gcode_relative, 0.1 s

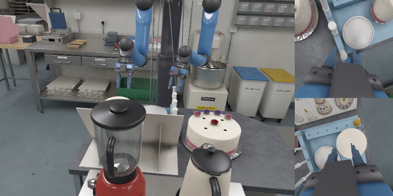R 475 -342 210, 35 -8 -93, -22 -98 0, 46. L 395 -45 162, 32 -27 -91, -63 -77 1, 46. Base. Camera 1598 -309 696, -89 8 -44, 7 100 3

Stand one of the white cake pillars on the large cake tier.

T2 G91 G1 X0.3 Y0.0 Z-1.0 A0.0 B0.0 C0.0 S10.5
